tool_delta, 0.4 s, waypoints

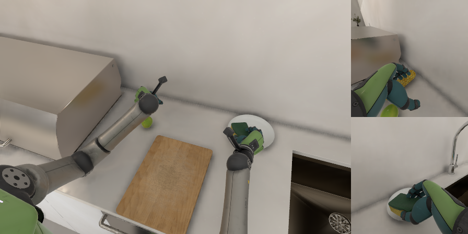R 240 718 596, -11 62 77, 91 -25 33, 41, tips 16 15 125, 21 69 125, 4 74 126, -13 75 122, -28 67 109. L -125 703 809, 32 77 55, 75 14 -64, 74, tips 15 -2 124, 21 -91 125, 4 -91 125, -13 -92 121, -28 -93 108. Camera 814, -3 72 70, 100 4 0

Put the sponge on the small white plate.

R474538527491496506485t499505500i500499500m500497499r500499500l500501500 L483441506527485466499t500500500i500500500m500500500r500500500l500500500
